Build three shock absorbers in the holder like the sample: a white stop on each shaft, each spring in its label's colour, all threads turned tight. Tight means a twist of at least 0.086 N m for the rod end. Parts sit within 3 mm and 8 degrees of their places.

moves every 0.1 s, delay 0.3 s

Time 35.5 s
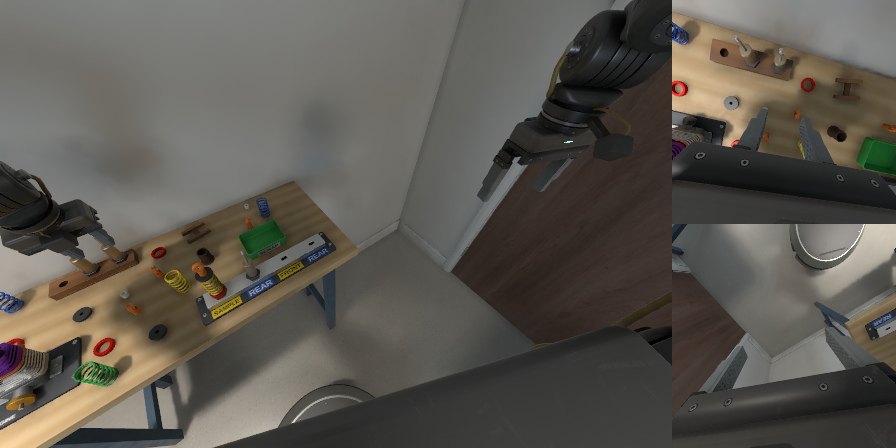C549 R585573334500600500403500477110e623485285 L368606326482595524579500561046e357522256

L476508500502500502500
L489507500
L497503500501499501500
hold
hold
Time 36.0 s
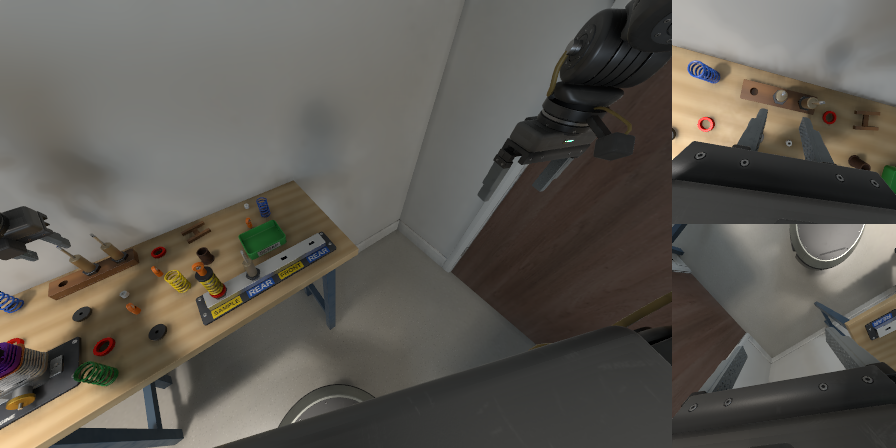C549 R586573334500600500403500477110e623484285 L345608325477592531580499560046e351530245

L497512504e499510505
L494525508e499518510
L491536511499500500500
L490537513
L491533511
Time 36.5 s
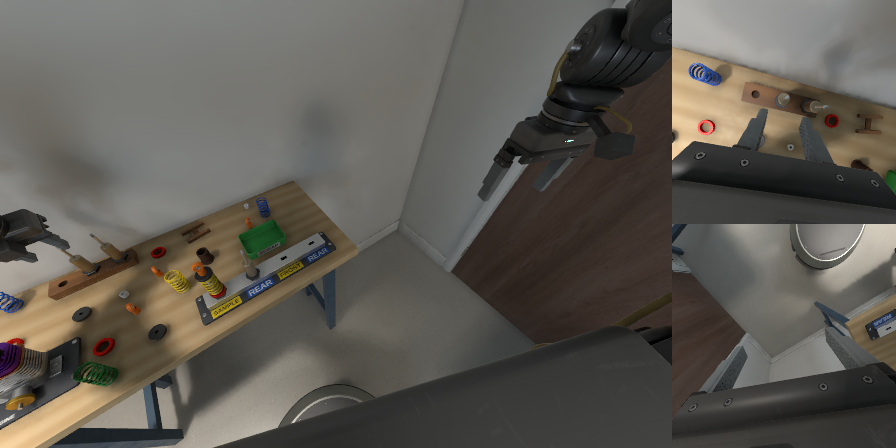C549 R585573334500600500403500477110e622484285 L344610326476592532579500561046e350532246

L493526508
L496518506
L497513505
L498508503
hold
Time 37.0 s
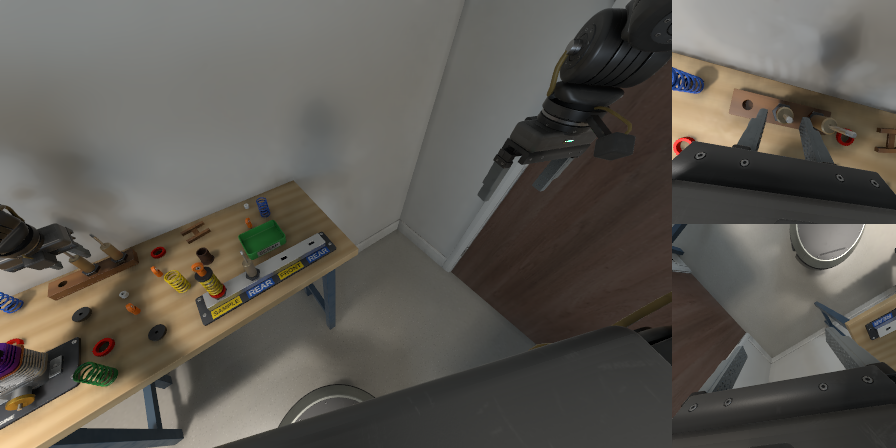C549 R585573334500600500403500477110e623484285 L339626331476592530579500561046e351541252

hold
L500499499500500500460
L500500500500500500460
L500500500500500500460
L501500500500500500461
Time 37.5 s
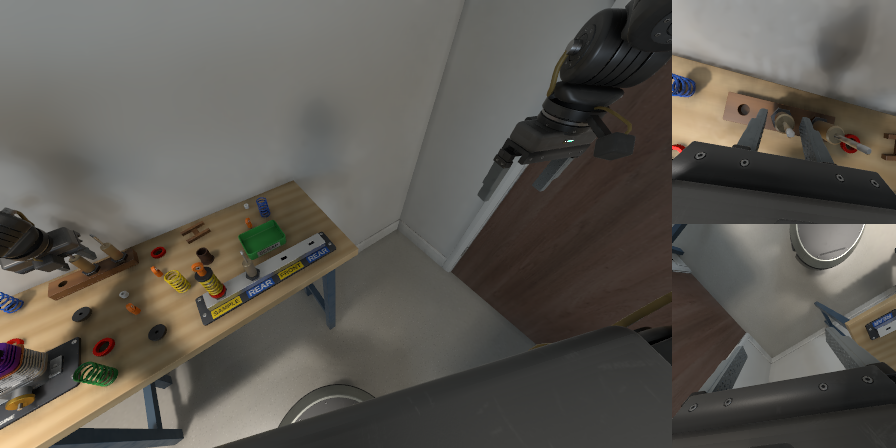C549 R585573334500600500403500477110e623484285 L338630332476592531579500561046e351543254

hold
hold
hold
hold
hold
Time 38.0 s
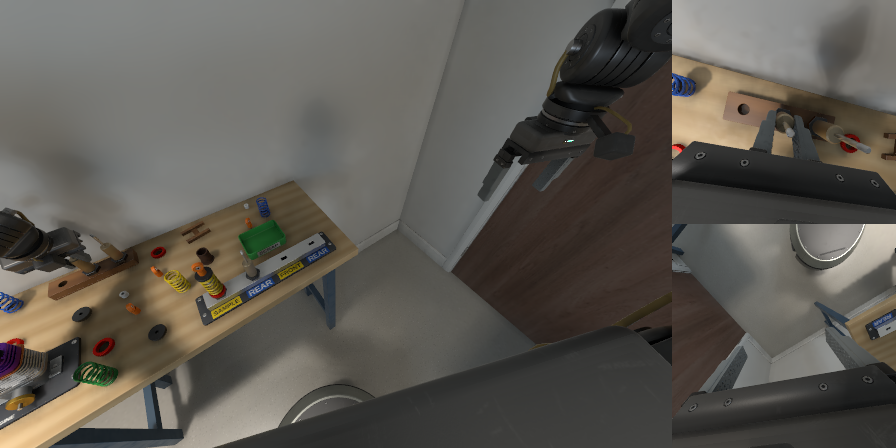C549 R585573334500600500403500477110e623484285 L339630332476592531579500561023e351543254

hold
L500485500
L500470500
L503455500
L509451500
L523459502e505477502
L537475503e507481508
L552492505e509488516
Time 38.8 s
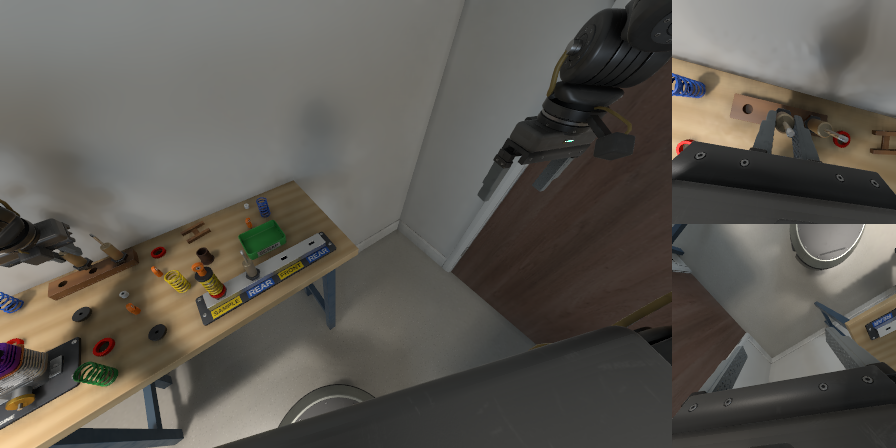C549 R585573334500600500403500477110e623484285 L339620332476592531579500561023e351539252

L561501505e511492522
L567505505e515493529
L568505505e519492534
L569505505e524493539
L568505505500501500500e529490541
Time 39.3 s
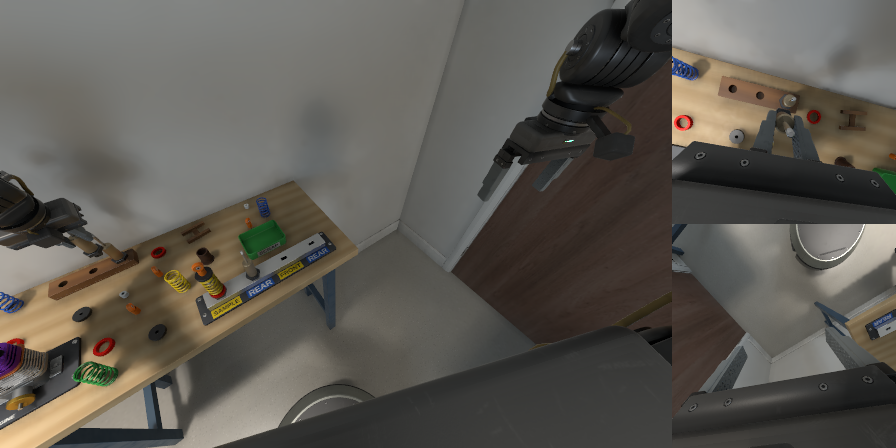C549 R585573334500600500403500477110e623484285 L358610333476592531579500561023e355531257

L568506506e538483544
L567505505e543483544
L568505504e547487544
L569505504e555485543
L568505505e560487541
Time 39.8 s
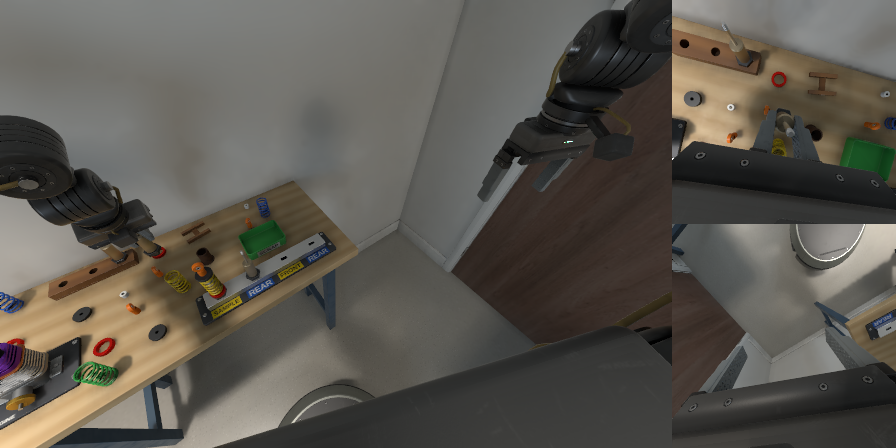C549 R585573334500600500403500477110e623485285 L391613336476592531580500560023e368526276

L567505505e559492536
L568506505e559500533
L568506505e565496528
L566505505e568493522
L564504505e565496517
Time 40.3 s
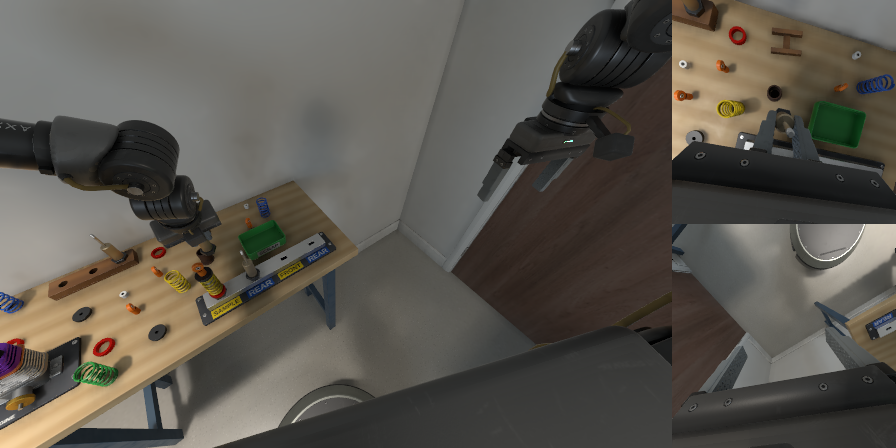C549 R585573334500600500403500477110e622484285 L424615338476592531580501561023e394520297

L559505504e557504514
L550508503e547509510
L533512502
L519515501
L508511500
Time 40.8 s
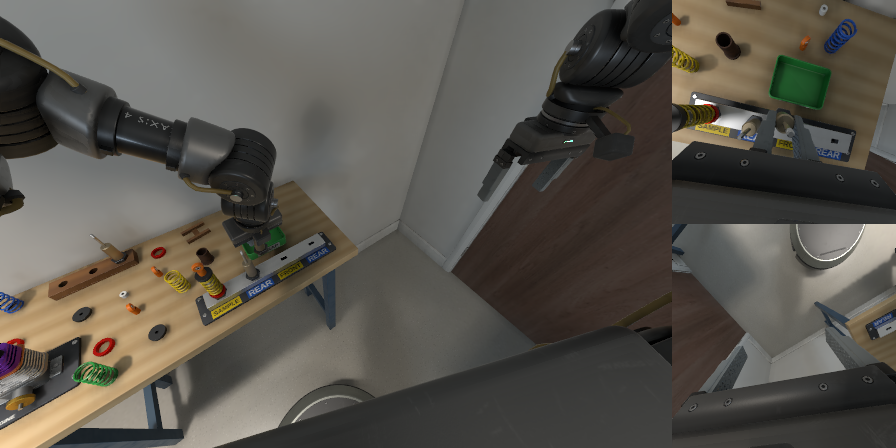C549 R585573334500600500403500477110e622485285 L456618341476592531580501561023e426519308

hold
L500500500
hold
hold
L500501500
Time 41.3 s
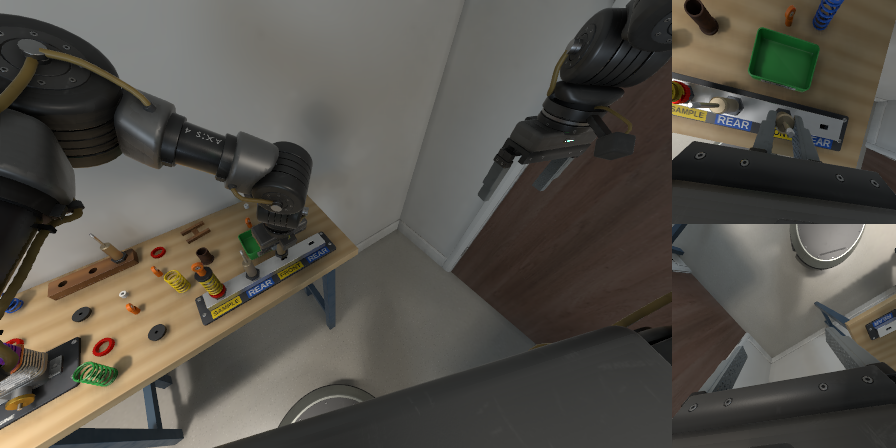C549 R585573334500600500403500477110e623484285 L467623341476592531580500561023e436523310

L499503501
L499504501
L500504500
L500505499
L500505499
L500505500
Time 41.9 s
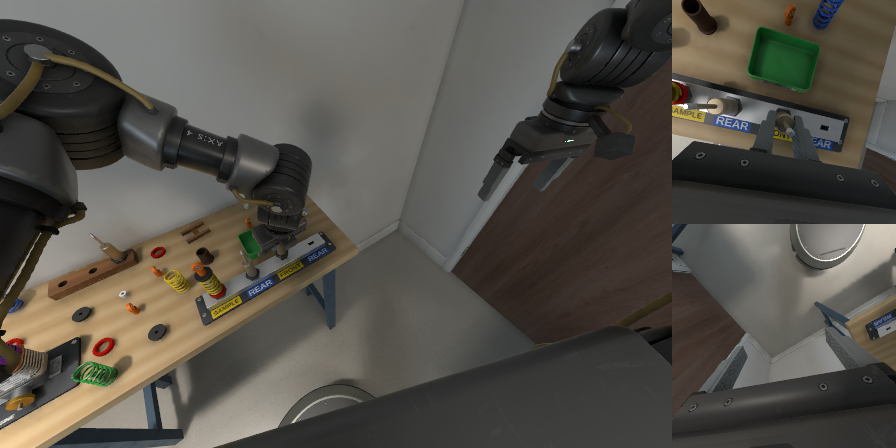C549 R585573334500600500403500477110e622484285 L466624342476592531580500560023e436524310

L500504500
L500505500
L500505500
L500505500
L500505500
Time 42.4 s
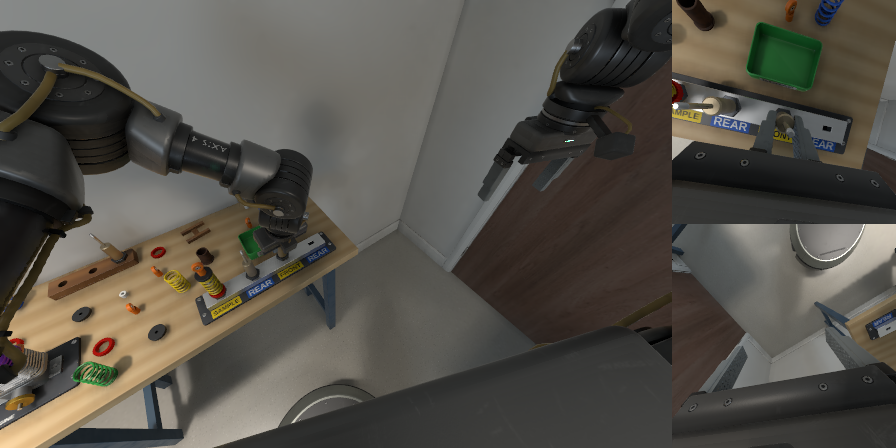C549 R585573334500600500403500477110e622484285 L466627342476592531580500561023e436526311

hold
L500502500
hold
L500500499501499500500
hold
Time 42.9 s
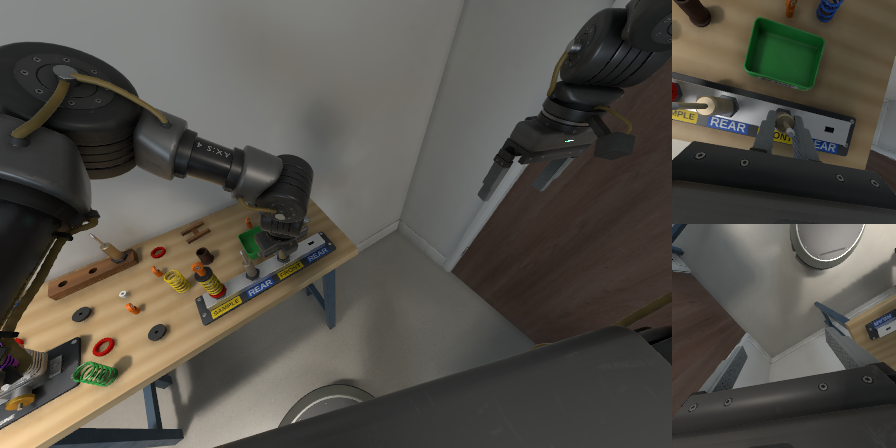C549 R585573334500600500403500477110e622484285 L467629342476592531580500560023e436528312

hold
L499500500500500500512
hold
hold
L500500500
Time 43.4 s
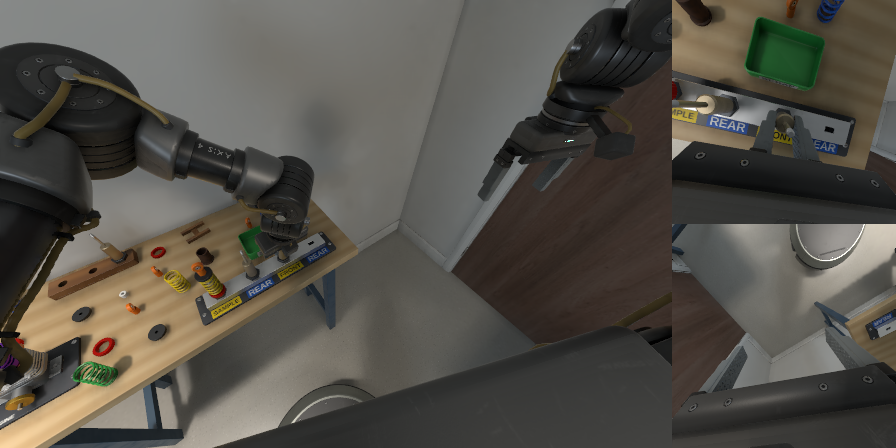C549 R585573334500600500403500477110e622484285 L467629342476592532579500561023e436528312

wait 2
L500484500500500500511
L500467500
L497451500e492460487
L490448498e492450480
L475457498499500500500e480456479
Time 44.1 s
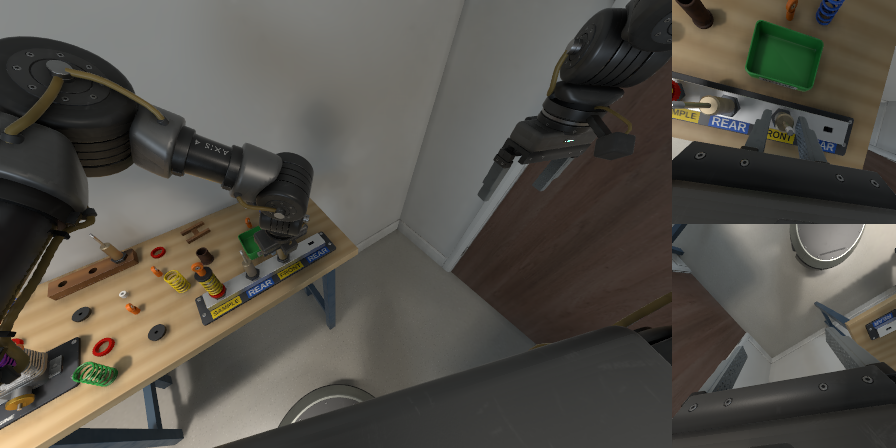C549 R585573334500600500403500477110e622484284 L466626342476592532579500561036e436527311

L459473497e464472482
L443488497e447487485
L433497496e436500485
L428500496e432504481
L428500495e433505475
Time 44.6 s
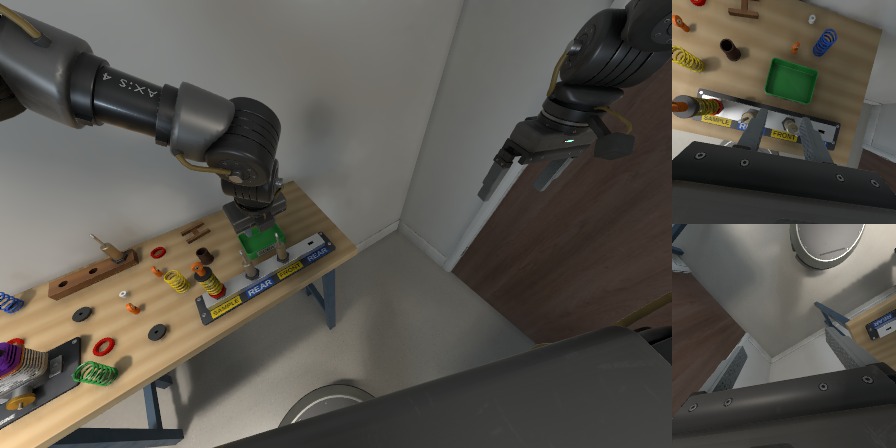C549 R585573334500600500403500477110e622485285 L455606341476592531579500561046e427508303

L429499495500500500500e438504470
L430499494e441506467
L428499495e443507463
L429500495e447513462
L429500495e450517460
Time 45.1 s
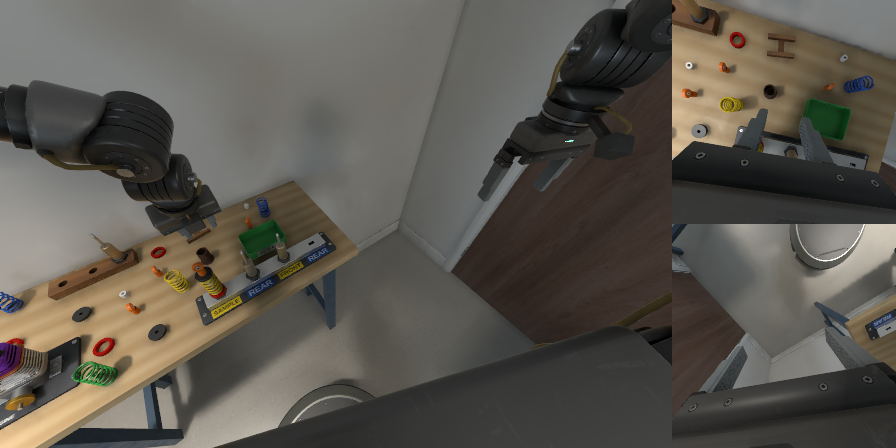C549 R585573334500600500403500477110e623485285 L421606339477592531579500561046e396509293

L429500495e451524459
L429499495e458523460
L430500495
L437500496e474519469
L447502497500500500500e479520475
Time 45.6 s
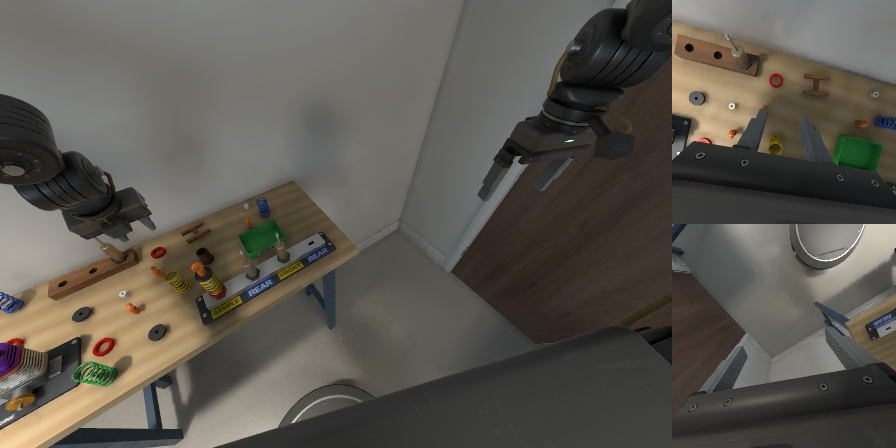C549 R585573334500600500403500477110e623485285 L386606336477592531579500561046e370516273

L461506497
L474509498
L488507499
hold
hold
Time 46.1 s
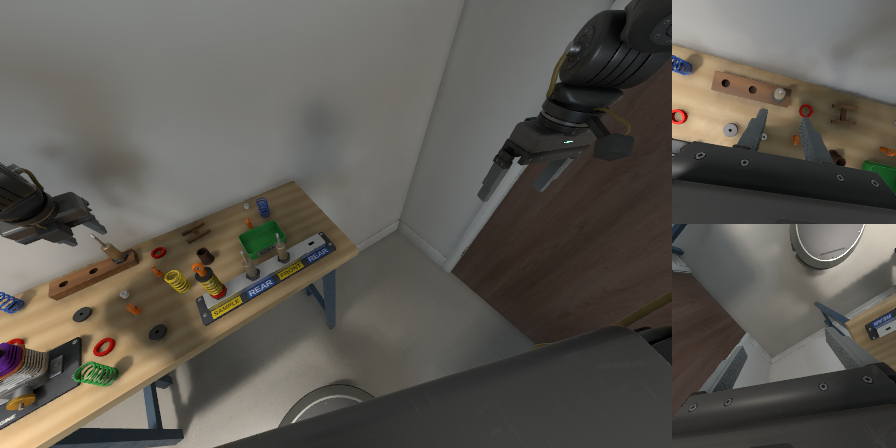C549 R585573334500600500403500477110e623485285 L359608335477592531579499561046e357526259

hold
hold
hold
L496512505
L493525509e499520509
L491537511e500527514
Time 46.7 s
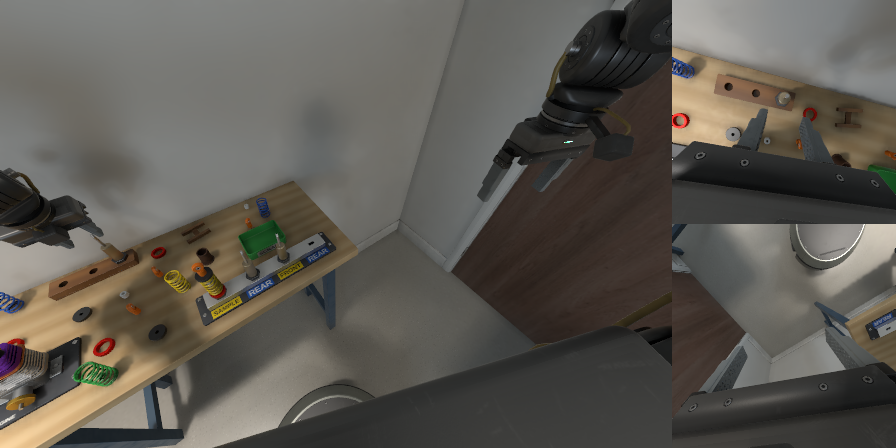C549 R585573334500600500403500477110e623485285 L357609334477592531579500561046e356528257

L490538512500500501500
L491534511
L493526509
L495519506
L496514504
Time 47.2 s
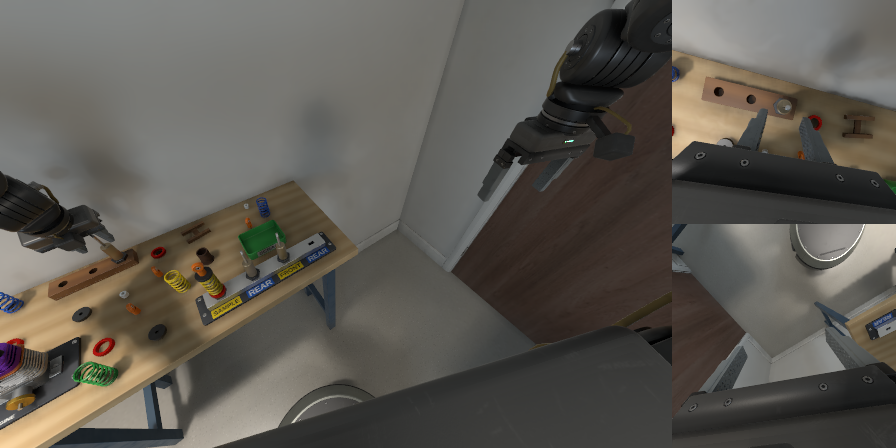C549 R585573334500600500403500477110e623484285 L354621338476592530579500561046e356536262

L498508502
hold
hold
L500499500500500500460
L500499500500500500460
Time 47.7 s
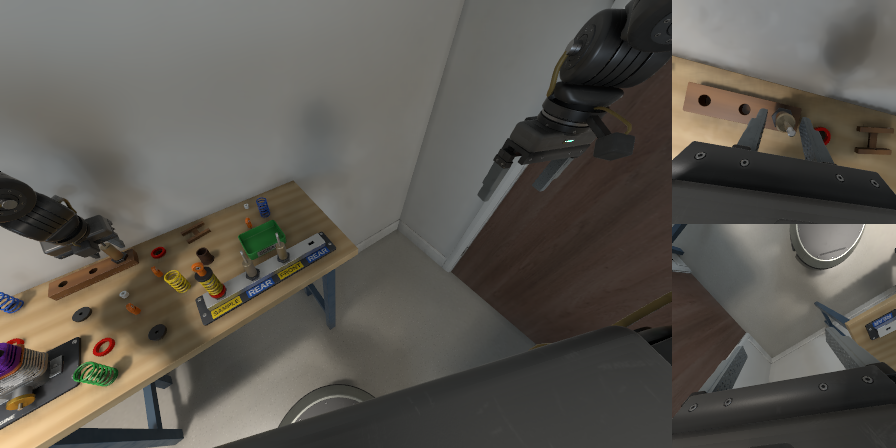C549 R585573334500600500403500477110e623484285 L351630341476592530579501561046e357541265

L500500500500500500460
L500500500500500500473
hold
hold
hold
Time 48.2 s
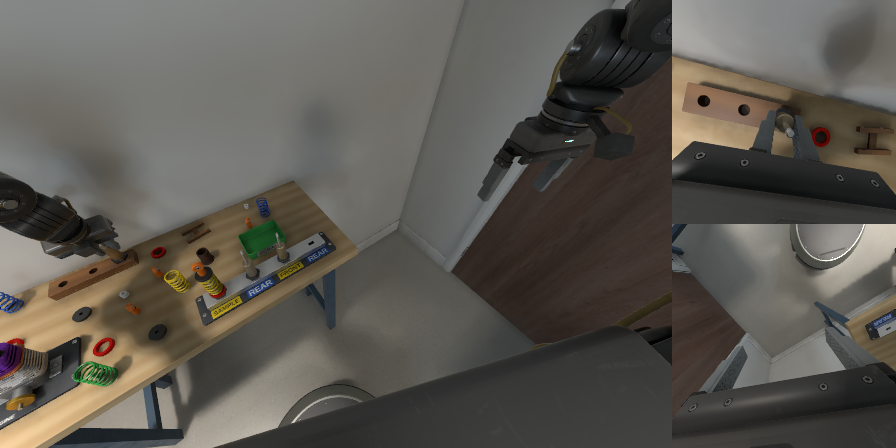C549 R585573334500600500403500477110e623484285 L351630342476592531579501561023e357541266

hold
L501486500
L503472500501500499500
L511462502
L523465502
L541475504
L554489505e517485523
